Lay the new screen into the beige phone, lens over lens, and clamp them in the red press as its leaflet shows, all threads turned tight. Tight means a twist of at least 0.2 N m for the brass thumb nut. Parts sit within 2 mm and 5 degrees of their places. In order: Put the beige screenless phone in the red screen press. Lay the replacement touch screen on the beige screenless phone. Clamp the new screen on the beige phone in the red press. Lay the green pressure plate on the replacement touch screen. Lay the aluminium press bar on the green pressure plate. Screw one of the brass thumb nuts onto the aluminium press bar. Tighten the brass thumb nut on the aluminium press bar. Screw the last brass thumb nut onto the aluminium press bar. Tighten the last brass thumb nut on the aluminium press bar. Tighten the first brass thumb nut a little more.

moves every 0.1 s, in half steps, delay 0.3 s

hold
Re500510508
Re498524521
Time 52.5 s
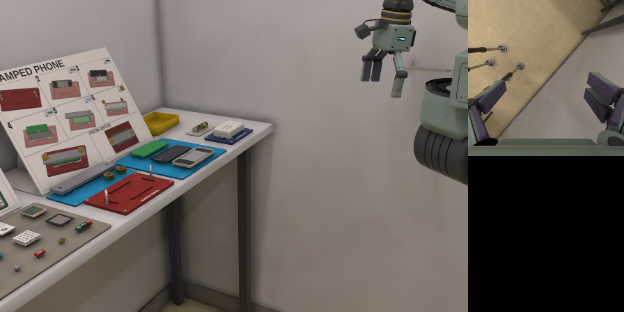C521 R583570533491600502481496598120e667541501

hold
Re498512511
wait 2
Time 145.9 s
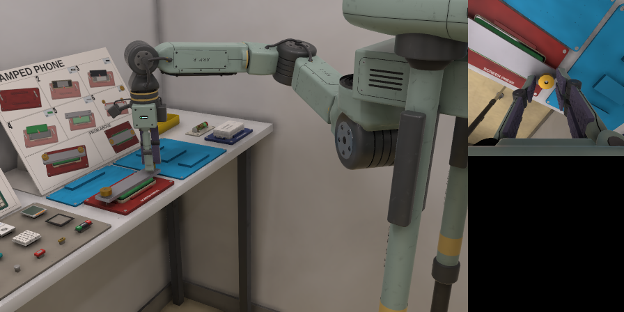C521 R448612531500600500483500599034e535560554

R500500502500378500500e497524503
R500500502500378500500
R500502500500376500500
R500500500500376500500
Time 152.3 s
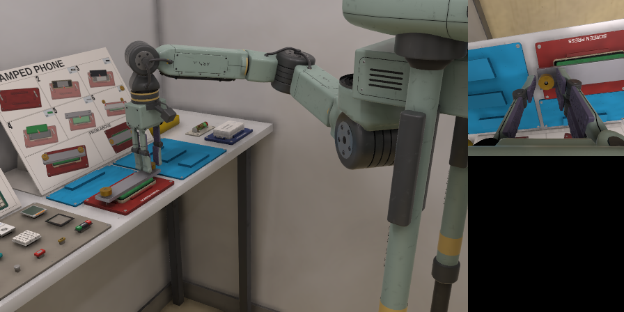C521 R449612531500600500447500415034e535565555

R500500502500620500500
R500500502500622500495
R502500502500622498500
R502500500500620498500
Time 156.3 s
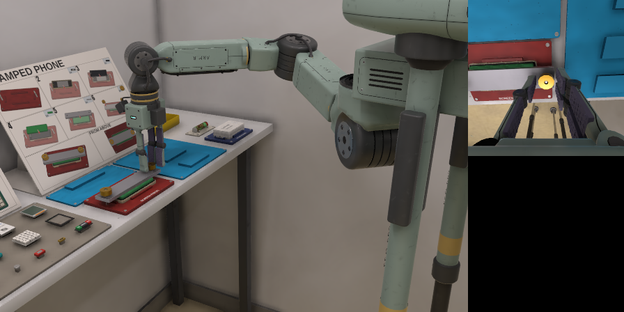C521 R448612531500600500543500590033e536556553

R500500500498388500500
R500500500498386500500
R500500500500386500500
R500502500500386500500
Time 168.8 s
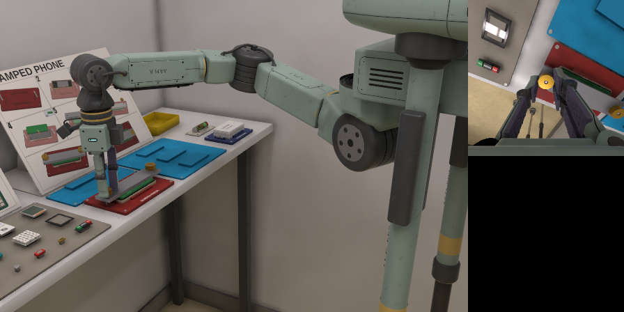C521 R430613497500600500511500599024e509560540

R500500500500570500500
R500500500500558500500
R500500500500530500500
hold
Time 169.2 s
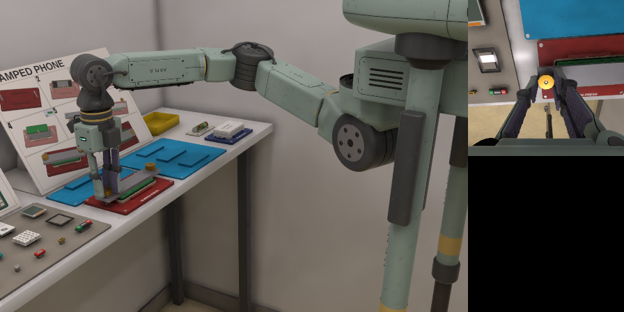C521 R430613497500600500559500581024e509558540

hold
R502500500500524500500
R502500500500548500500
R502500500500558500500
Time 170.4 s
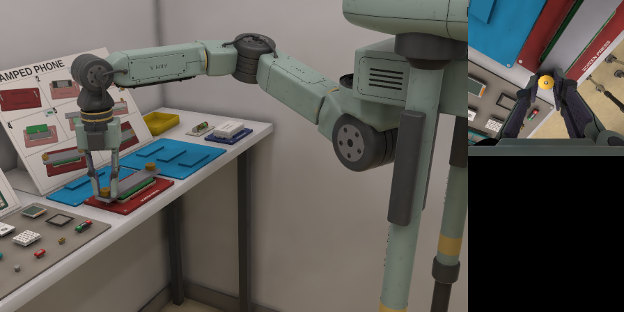C521 R430613497500600500600500508025e510553539

R502500500500556498500
R502500500500556498500
R502500500500558498500e497496497
R502500500500554500500
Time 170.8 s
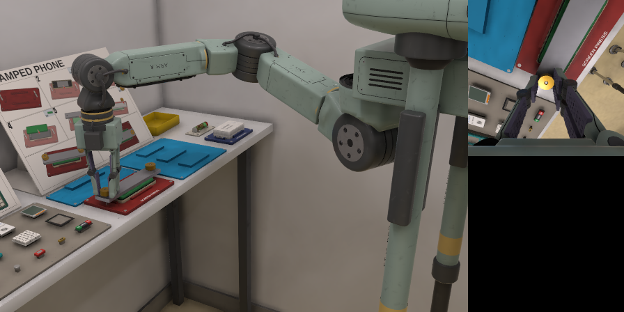C521 R430613497499600500600501490025e510552539

R502500500500536500500
hold
hold
R502500500500454498510
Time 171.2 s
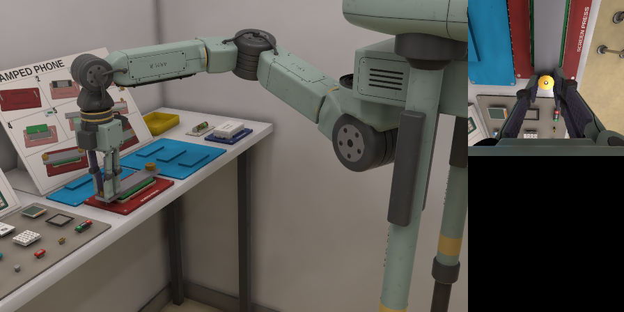C521 R430613497500600500588500452025e510551538

R502500500500406498509
R500500500500386500500
R498500498500386500500
R500500500500384500500
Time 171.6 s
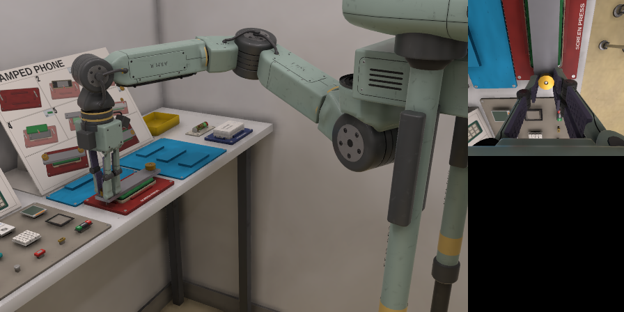C521 R430613497500600500591500458026e510551539

R500500500500398500483
R500500500500462500500
R500500500500532500500
R500500500500570500500
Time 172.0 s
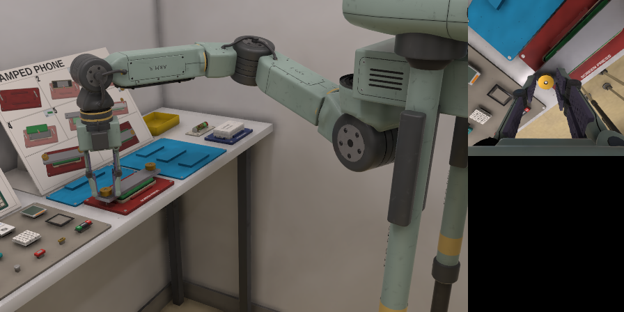C521 R430613497500600500592500540033e510555539

R502500500500578500500e502494500
R502500500502578500500
R502500502500574500500
R502500500500548500500
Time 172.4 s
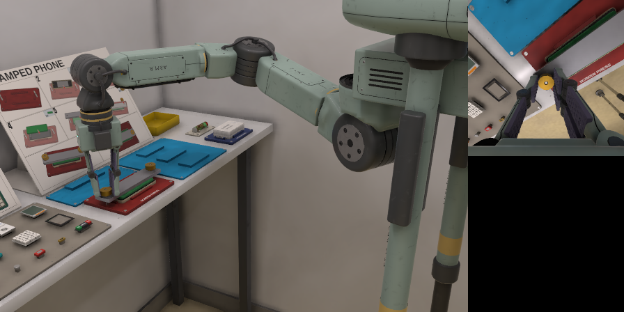C521 R430613497500600499593500536025e510555539

hold
hold
hold
R502500500500500500512
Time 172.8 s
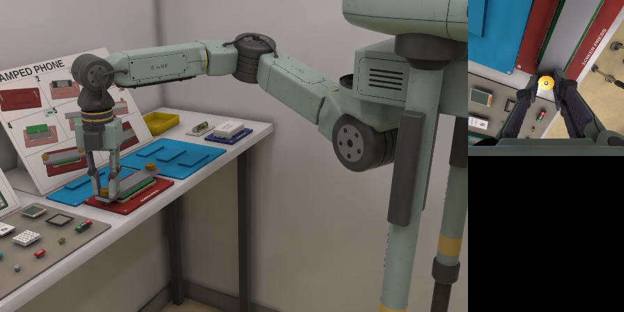C521 R430613497499600500599501489025e510553539

R500496500
R500476500
R502452500500500502500
R514434497502500508500
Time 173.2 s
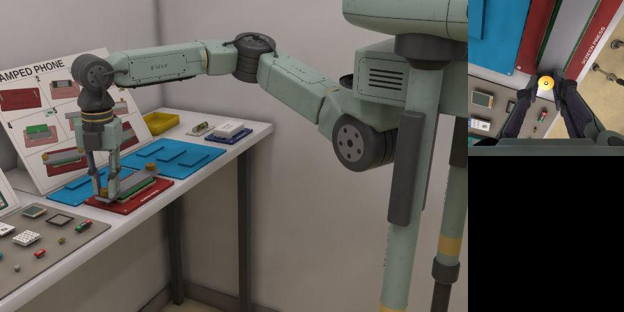C521 R430613497499600500599501488026e510553539

R527426494503500516534
R543428493505500525500e564476531
R553436491507500531500e572496542
R557448490506500536500e580496540
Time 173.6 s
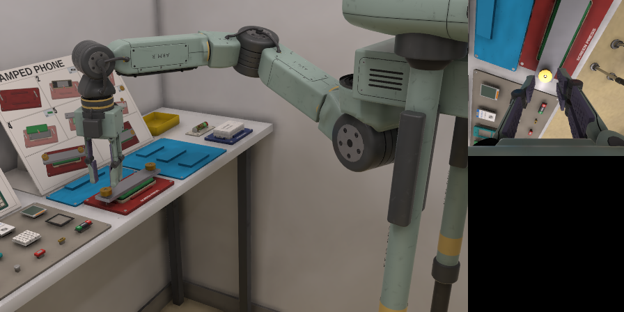C521 R431604497497600501599503488036e512548539

R557456488506500536500e585486533
R559462487507500533500e584488529
R555468488507500531500
R547476492506498527500
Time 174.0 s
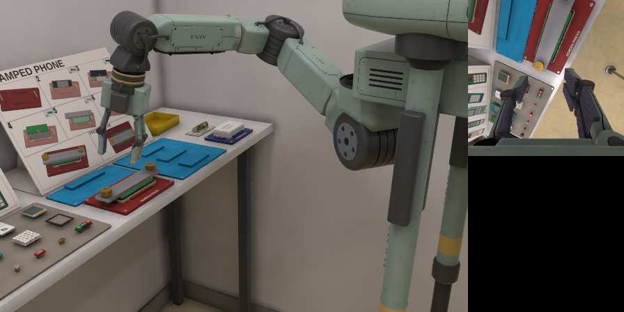C521 R441590495474597505596526488064e528544546

R538482494505498522500
R520490496503500512500
hold
R500500500
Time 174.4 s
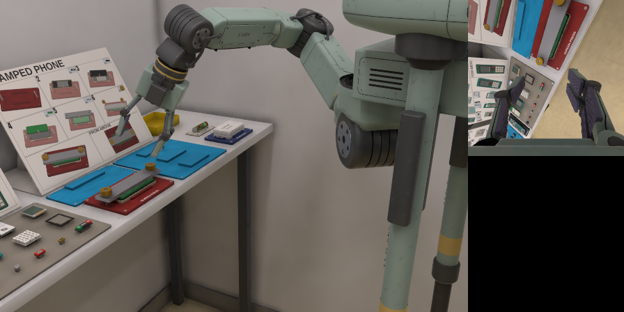C521 R453583492452587510587549490070e544542551

hold
hold
hold
hold
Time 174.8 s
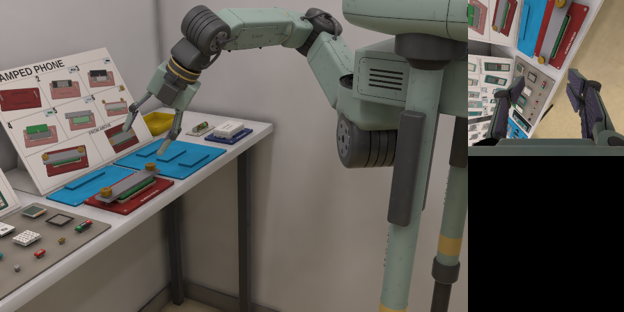C521 R455582492448584511584553491070e547542552

hold
hold
hold
hold
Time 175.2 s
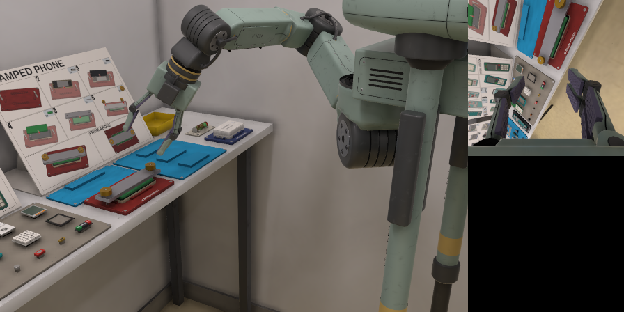C521 R456582492448585511584553491070e547542552

hold
hold
hold
hold
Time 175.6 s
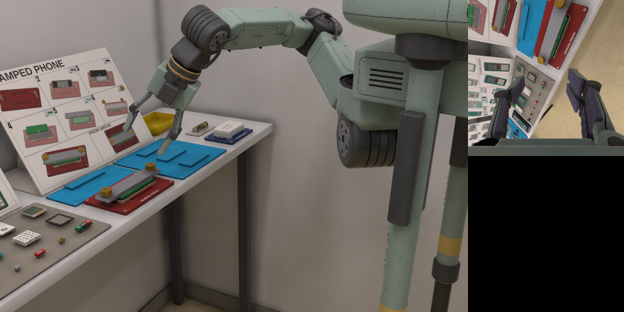C521 R456582492448585511584553491070e547542552

done
